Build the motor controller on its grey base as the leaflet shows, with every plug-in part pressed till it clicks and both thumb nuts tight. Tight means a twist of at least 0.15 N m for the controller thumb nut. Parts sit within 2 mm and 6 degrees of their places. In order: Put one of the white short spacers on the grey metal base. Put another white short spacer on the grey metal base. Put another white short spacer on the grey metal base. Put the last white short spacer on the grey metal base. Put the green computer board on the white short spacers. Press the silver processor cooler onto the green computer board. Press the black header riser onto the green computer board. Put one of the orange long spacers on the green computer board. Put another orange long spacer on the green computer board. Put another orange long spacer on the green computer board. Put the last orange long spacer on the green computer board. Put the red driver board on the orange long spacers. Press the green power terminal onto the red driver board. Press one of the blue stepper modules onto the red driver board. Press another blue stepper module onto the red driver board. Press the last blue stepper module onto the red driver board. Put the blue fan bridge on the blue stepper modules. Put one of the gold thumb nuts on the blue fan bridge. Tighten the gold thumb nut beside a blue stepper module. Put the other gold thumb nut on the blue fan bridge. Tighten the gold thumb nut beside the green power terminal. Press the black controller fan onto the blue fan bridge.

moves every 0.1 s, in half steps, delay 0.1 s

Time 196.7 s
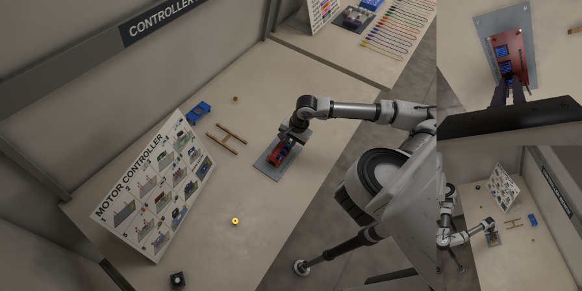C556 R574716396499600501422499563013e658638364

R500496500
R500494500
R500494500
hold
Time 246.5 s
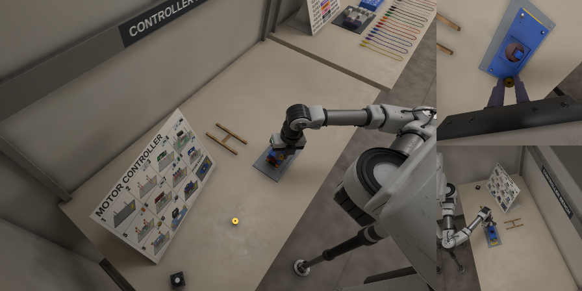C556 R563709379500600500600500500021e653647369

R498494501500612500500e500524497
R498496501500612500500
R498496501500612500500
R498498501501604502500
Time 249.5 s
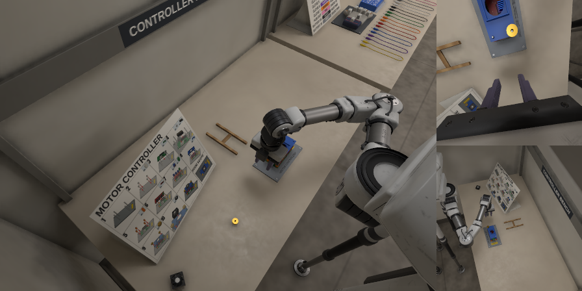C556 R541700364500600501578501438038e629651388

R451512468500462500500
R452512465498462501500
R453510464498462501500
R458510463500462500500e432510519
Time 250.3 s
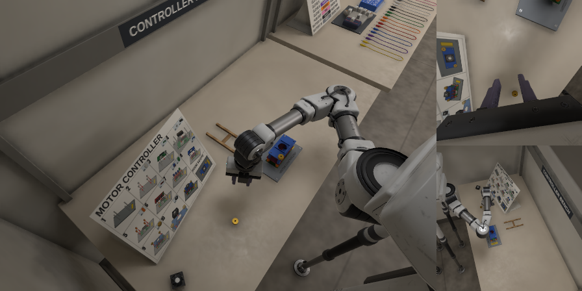C556 R523705349500600500599500488038e598653398

R479510447500462500500
R489510444498462501500
R497510442498462501500
R502514443500462500500
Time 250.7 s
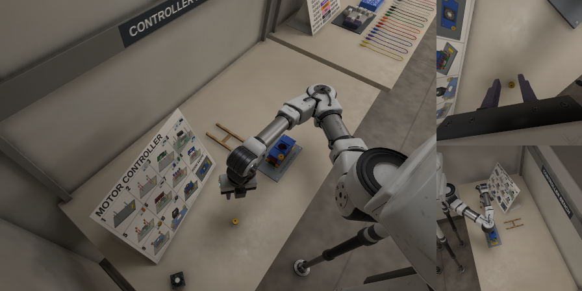C556 R517708336500600500598500521038e584653399

R504522446500462500500
R505532456500462500500
R502538469500464500500
R503536482498468501500
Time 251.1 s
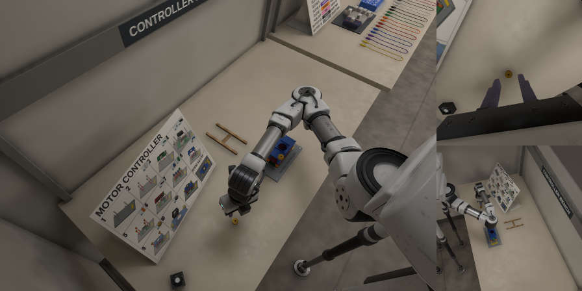C556 R518712326500600501589500545038e573655397

R501528492498474501500
R500514497500486500500
R500504500
hold
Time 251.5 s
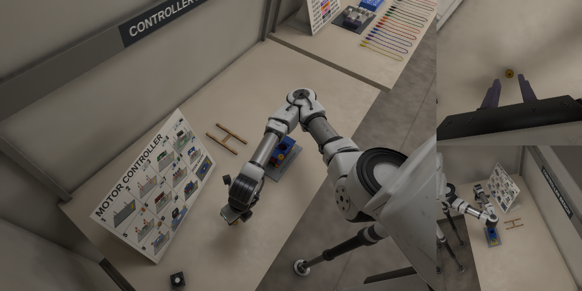C556 R519719322500600500577500564038e571656397

hold
hold
R500526500e506520498
R500550500
R500550500
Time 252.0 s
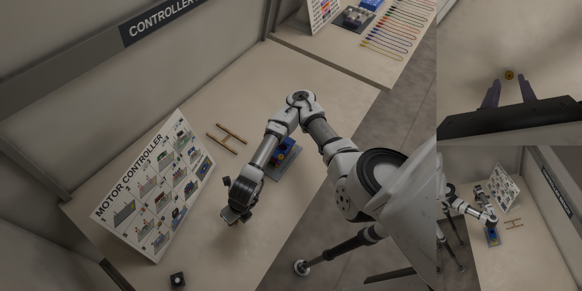C556 R519723322500600500577500563038e571658396

R500538500
R501520502
R500506500
hold
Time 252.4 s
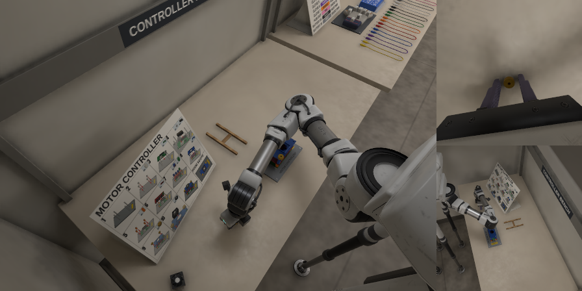C556 R519729322500600501577500563038e572661396

R500500500500500500462
hold
hold
hold
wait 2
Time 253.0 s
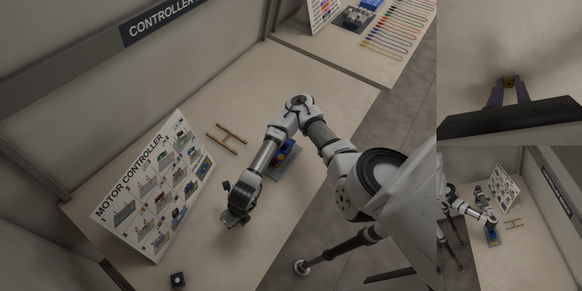C556 R519729322500600501577500563021e572661396

hold
hold
R501474502500496500500
R502446509500492500500
R507436533500480500500
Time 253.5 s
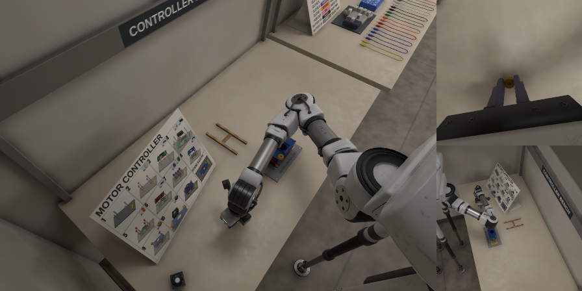C556 R519725323500600500576500565021e572660396

R513440558500468500500
R518454577500464500500
R522468587500464500500
R523476591500464500500e602460497
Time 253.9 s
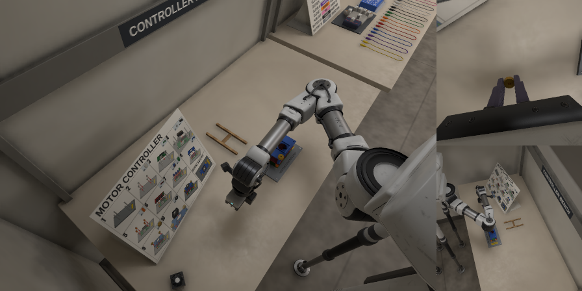C556 R522714336499600500559500581021e584648399

R526478591500462500500e599466489
R530480590500462500500e594468483
R534480589502462499500
R539478585502462499500
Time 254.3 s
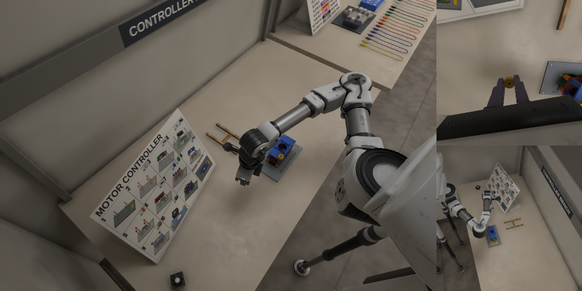C556 R527709356499600500534500594021e606640397

R545480583500462500500
R550478581500462500500
R554478578500462500500
R558480574502462499500e571486460
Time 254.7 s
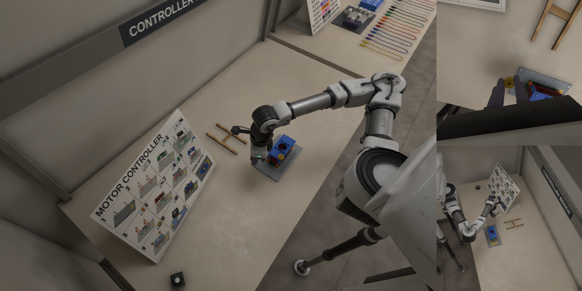C556 R537704375500600500506500600021e625634391

R563480570502462499500e564492458
R567480566500462500500
R572480562500462500500
R573480561502462499500
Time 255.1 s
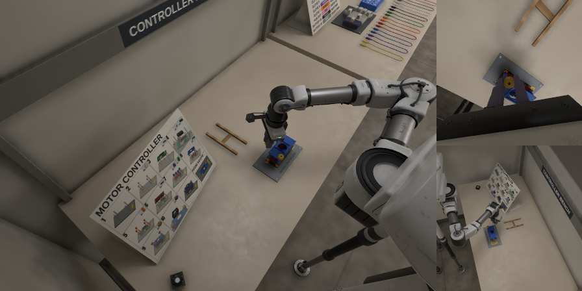C556 R551700390499600500478500598021e640631382

R573484558502462499500
R571500555502462499500
R563520549500464500500
R539536530500472500500
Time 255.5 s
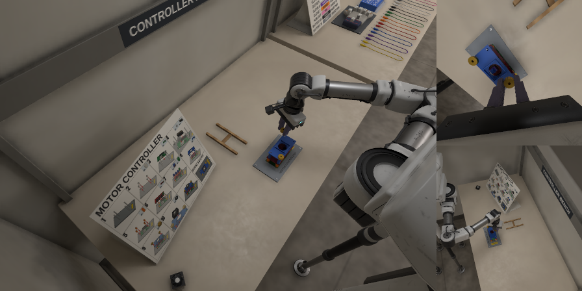C556 R567698403500600501451499587021e651630372

R515542511502480499500
R501528502
hold
hold
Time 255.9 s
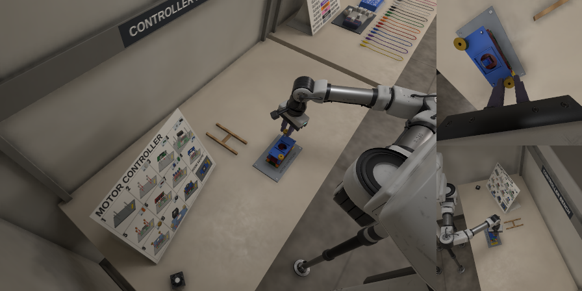C556 R570705406500600501441499581021e653633370

hold
hold
R500508500
R503514500498498501500
R503516500
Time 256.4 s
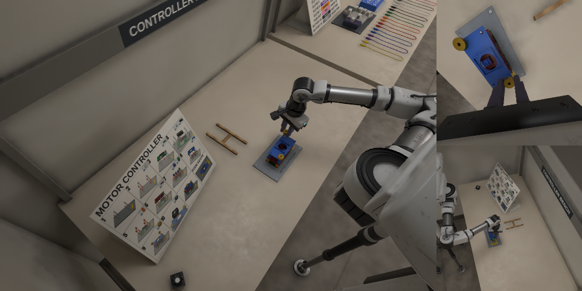C556 R570706406500600501441499581021e653634370

R500512500500500500500
R500508500
R500506500
R500504500
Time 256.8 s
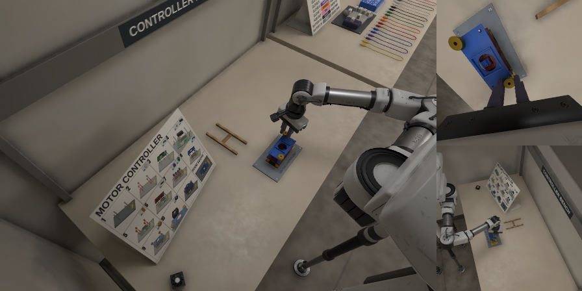C556 R570708406500600501441499581021e653635370

hold
hold
R498502501500542500500e498512501
R498502501500586500500
R498502501500602500500
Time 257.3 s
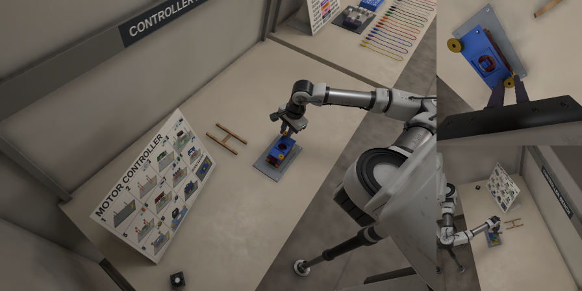C556 R570709405500600501451500587021e653636370

R500502500500602500500
R500502500500602500500
R500502500500602500500e500514500
R500502500500602500500
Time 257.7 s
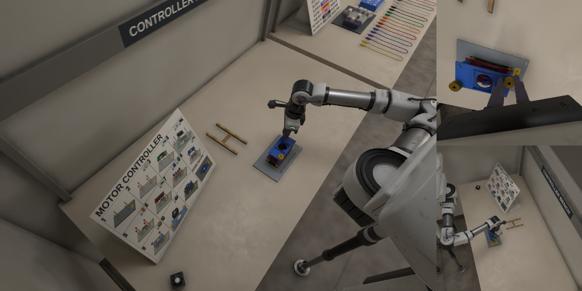C556 R570709406500600500525500597021e653637370

R500502500500604500500
R500502500500602500500
R500502500500602500500
R500502500500602500500e503514497
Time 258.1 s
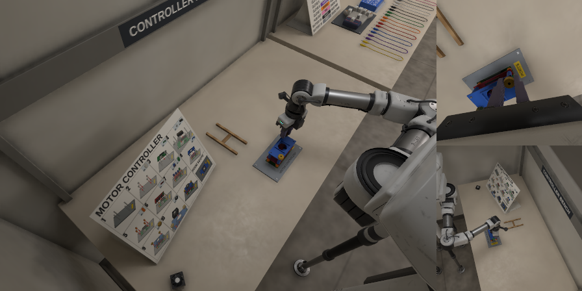C556 R570709406500600500586500552021e654639369

R500502500500602500500
R498502501500602500500
R498502501500602500500e502512499
R498502501500602500500
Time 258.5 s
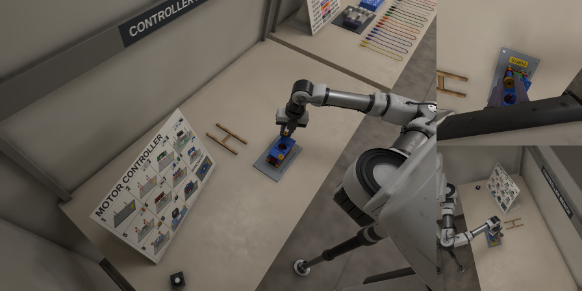C556 R571709406500600500597500477021e654641369

R498502501500602500500
R498502501500602500500e503518497
R498502501500602500500
R498502501500602500500
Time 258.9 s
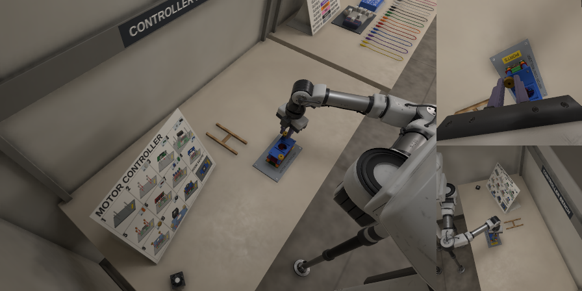C556 R571709406500600500554500416021e654644369

R498502501500596500510
R498502501500560500508
hold
hold
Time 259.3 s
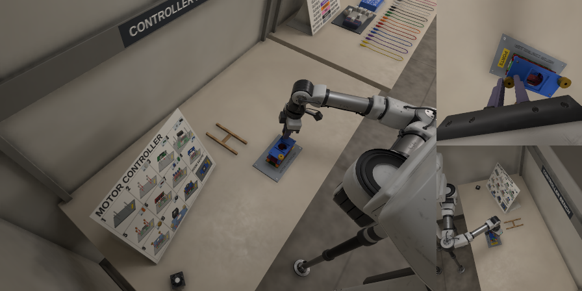C556 R571709405500600500493500400025e654646369

R500500500500492500500
R500498500500454500500e502500499
R500500500500414500500
R500500500500394500500
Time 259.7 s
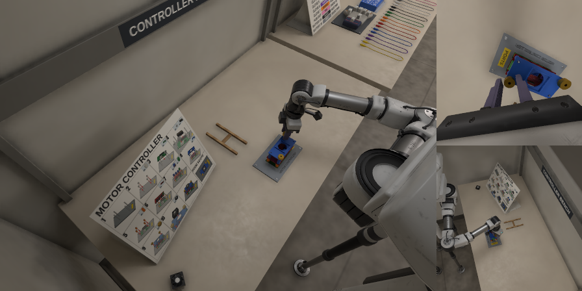C556 R570709406500600500507500400029e654646369

R500500500500390500500
R500500500500390500500
R500500500500390500500
R500500500500390500500e500496500
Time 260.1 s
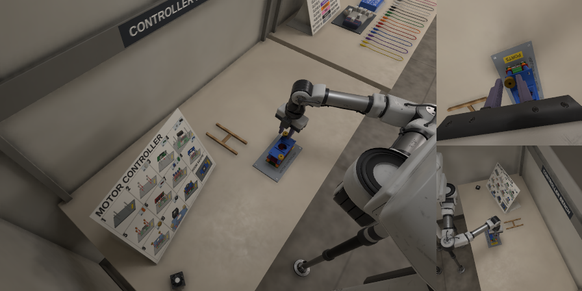C556 R570709406500600500570500429029e654643369

R500500500500390500500
R500500500500390500500
R500500500500390500500
R500500500500392500500
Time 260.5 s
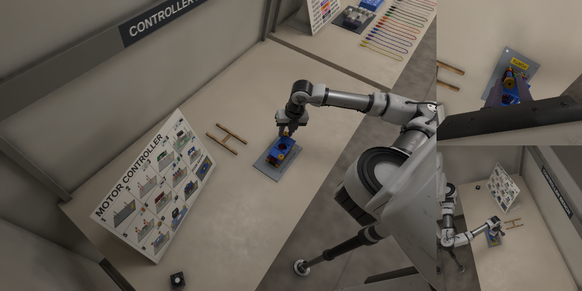C556 R570709406501600500599499514029e654641370

R500500500500392500500e503494500
R500500500500390500500
R500500500500390500500
R500498500498390501500
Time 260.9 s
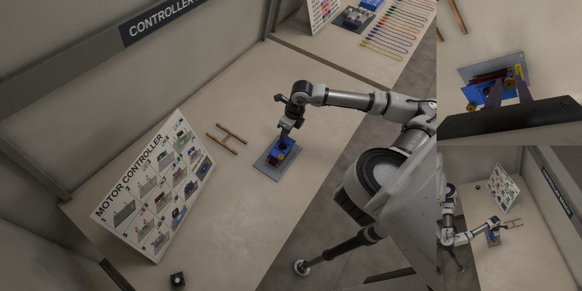C556 R570709406501600501565499576029e653639370

R500500500498390501500
R500500500500390500500e500498500
R500500500500390500500
R500500500500392500500
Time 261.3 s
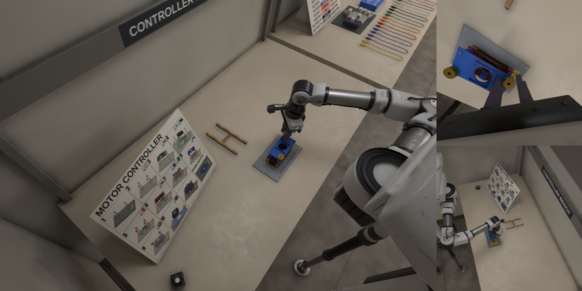C556 R570709406500600501478500597029e653637370

R500500500500392500500
R500500500500390500500
R500500500500390500500e500498500
R500500500500390500500
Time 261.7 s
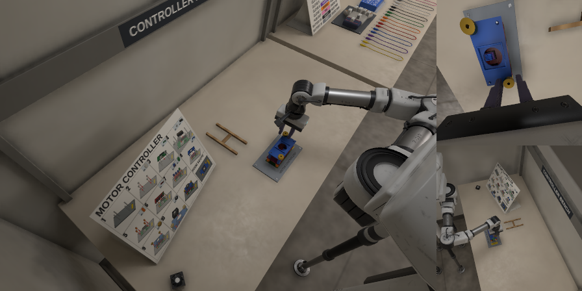C556 R570709406500600501413500550029e653635370

R500500500500390500500
R500500500500390500500
R500500500500390500500
R500500500500390500500e500500500
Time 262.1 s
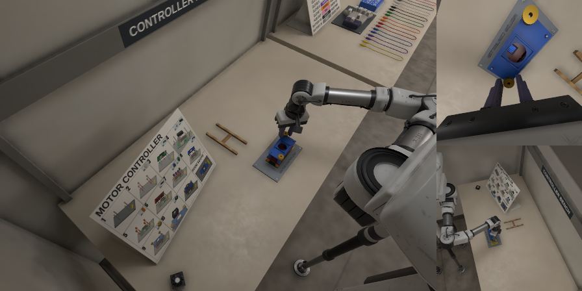C556 R570709406500600501405500469029e653633370

R500500500500398500500
R500500500500438500500
R502500499500478500500
hold
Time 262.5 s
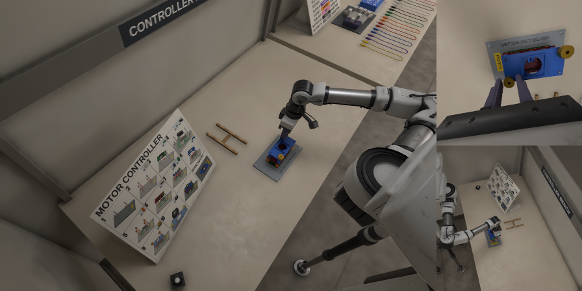C556 R570709406500600500445500416029e653633370

R500500500
R498500501500502500471
hold
R500500500
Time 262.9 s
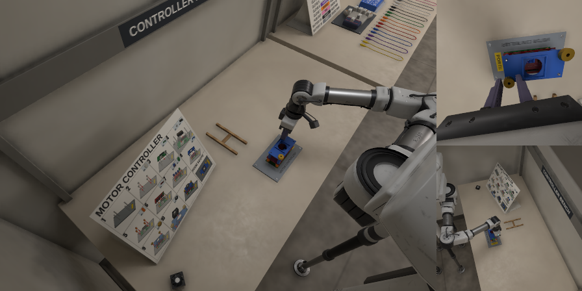C556 R570709406500600500447500415029e653633370

hold
hold
hold
R502500499500506500500
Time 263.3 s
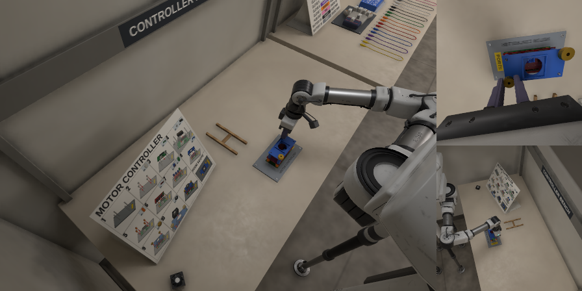C556 R570709406500600500446500416021e653633370

R502500499500544500500
R500500500499588498500
R500500500499608498500e503508500
R500500500500610500500
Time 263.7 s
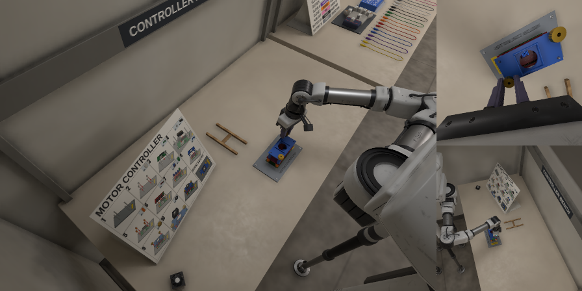C556 R570709406500600500416500446021e653633370

R499500498500610500500
R499500498500610500500
R499500498500608500500
R499500498500608500500e502510499
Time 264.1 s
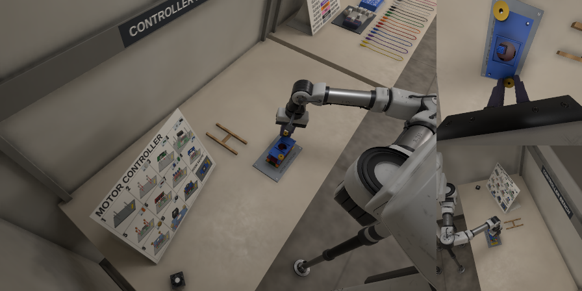C556 R571709406500600500403500526021e653634370

R499500498500610500500
R499500498500610500500
R497500500500610500500
R497500500500610500500e498512501
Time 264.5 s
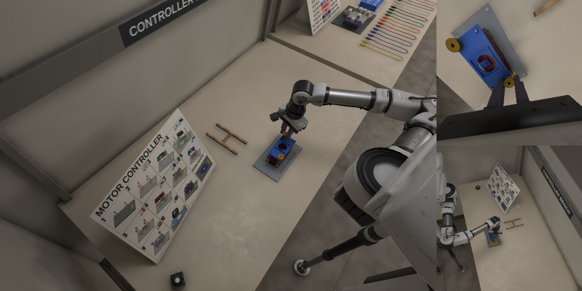C556 R571709406500600500445500583021e654636370

R497500500500610500500
R497500500500608500500
R496500501500608500500e501510502
R496498501500610500500
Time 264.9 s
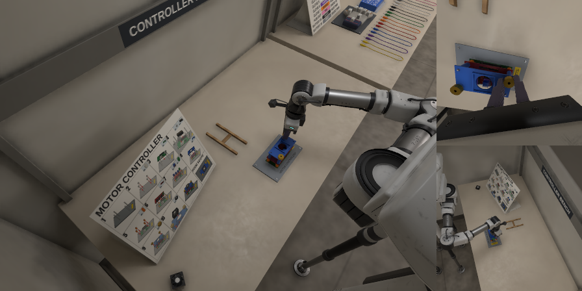C556 R571709405500600500524500597021e654637369

R497498503501610502500
R497498503501610502500
R497498503503610500500e502512499
R497498503502610499500
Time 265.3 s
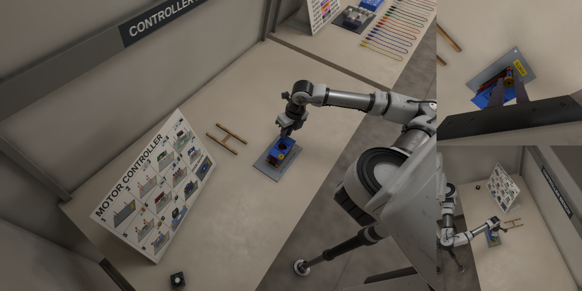C556 R571709405500600500592500538021e654639369

R497498503500610500500
R498498504501610502500
R500498503503610500500e499514498
R500498503502608499500
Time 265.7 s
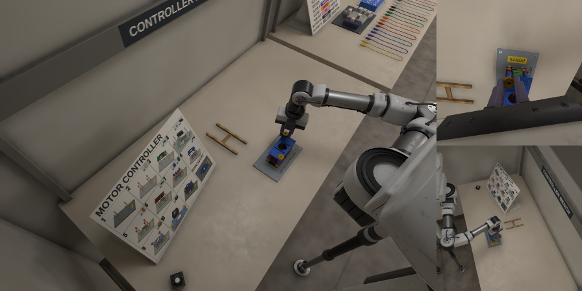C556 R570709405500600500591500458021e654642369

R500498503500608500500
R500498503500610500500
R500498503500610500500
R501498502500602500500
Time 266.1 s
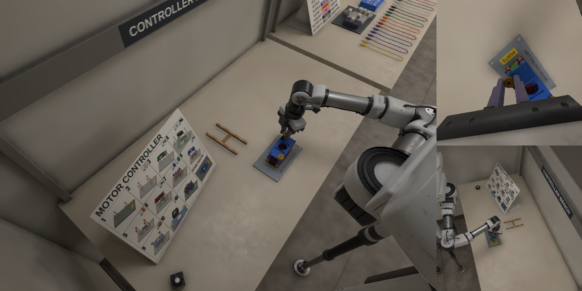C556 R570709405500600500531500405021e654645369

R501498502500564500500
R501498502500524500500
hold
hold
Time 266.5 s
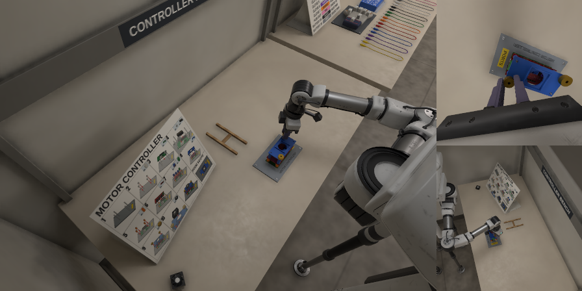C556 R570709405500600500492500400021e654646369

R500498500500498500510
R500498500500498500508
hold
R500498500500500500500
R500500500500492500500
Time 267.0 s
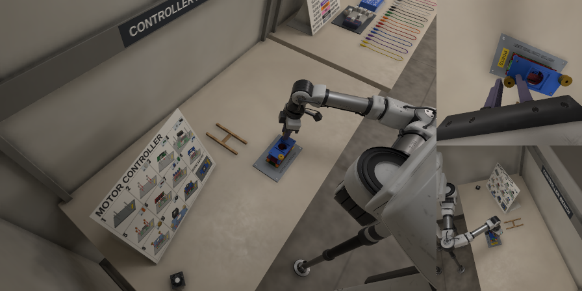C556 R570709406500600500492500400029e654646369

R500500500500454500500e498502501
R500502500500414500500
R500500500500394500500
R500500500500390500500
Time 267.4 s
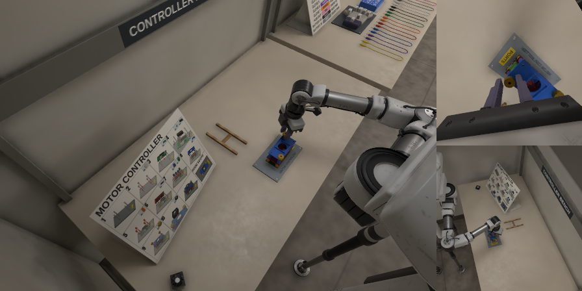C556 R570709406500600500535500406029e654646369

R500500500500390500500
R500500500500390500500
R500500500500390500500e502492499
R500500500500390500500
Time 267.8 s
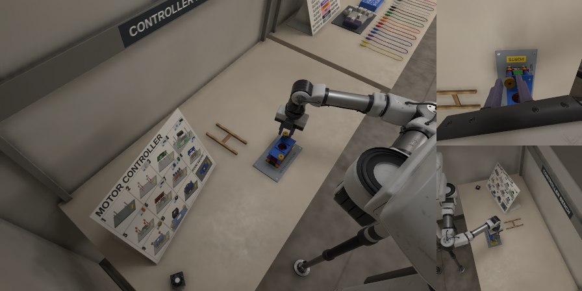C556 R570709406501600500593499463029e654642369

R500500500500392500500
R500500500500392500500e501490502
R500500500500390500500
R500500500500390500500
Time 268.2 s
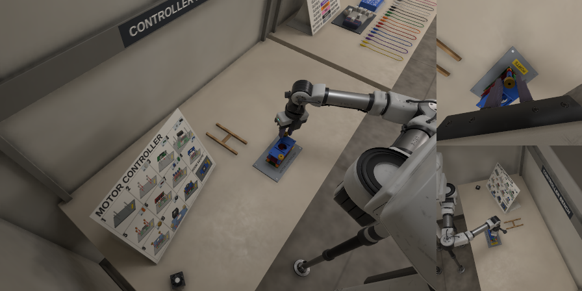C556 R570709406501600501590499543029e653639370

R500498500500390500500
R499500498498390501500
R500500500498390501500e502500499
R500500500500390500500
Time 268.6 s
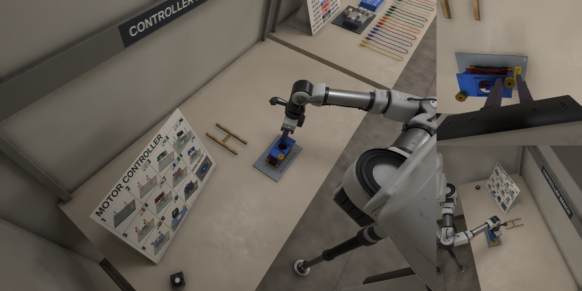C556 R570709405500600500539499592029e653637370

R500500500500390500500
R500500500500390500500
R500500500500392500500
R500500500500392500500e500498500
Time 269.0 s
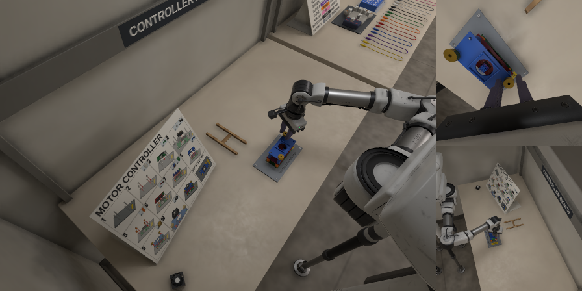C556 R570709406500600501449500586029e653636370

R500500500500390500500
R500500500500390500500
R500500500500390500500
R500500500500390500500
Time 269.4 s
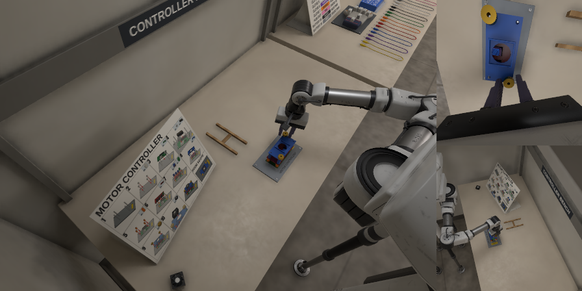C556 R570709406500600501402500521029e653634370

R500500500500390500500e500498500
R500500500500390500500
R500500500500392500500
R500500500500398500500
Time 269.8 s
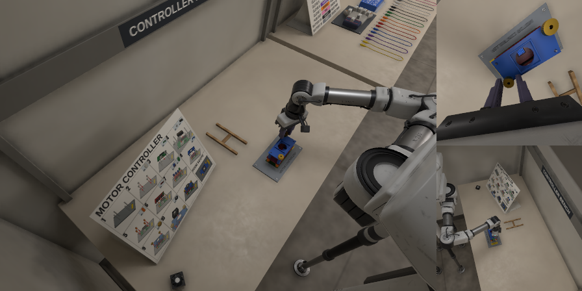C556 R570709406500600500413500450029e653633370

R500500500500436500500
R500500500500478500500
hold
R500500500500500500471
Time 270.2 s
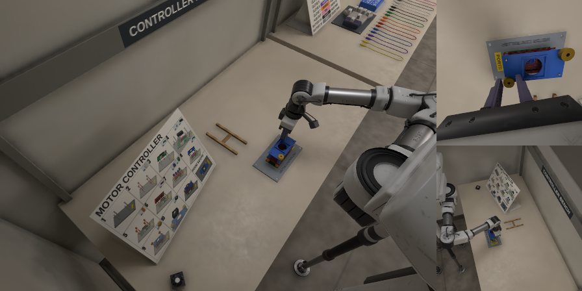C556 R570709406500600500447500415029e653632370

hold
hold
hold
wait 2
R500500500500508500500
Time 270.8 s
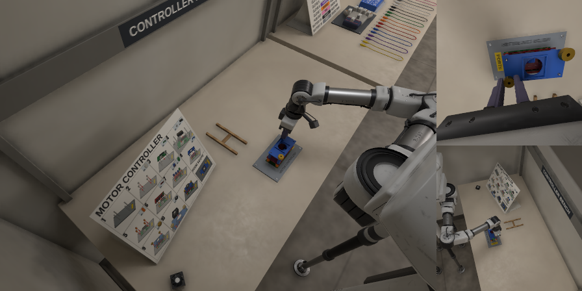C556 R570709406500600500447500415021e653632370

R500500500500546500500e500508500
R500500500500588500500
R500500500500606500500
R500500500500608500500
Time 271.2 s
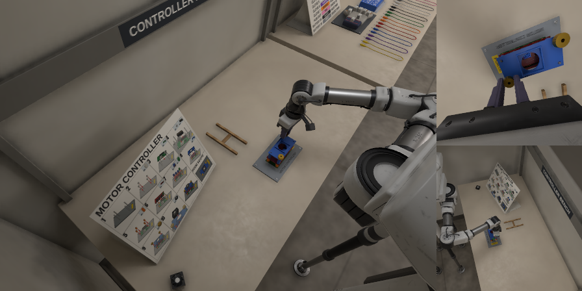C556 R570709406500600500428500430021e653633370

R499500498500610500500e500508500
R499500498500610500500
R499500498500610500500
R499500498500610500500
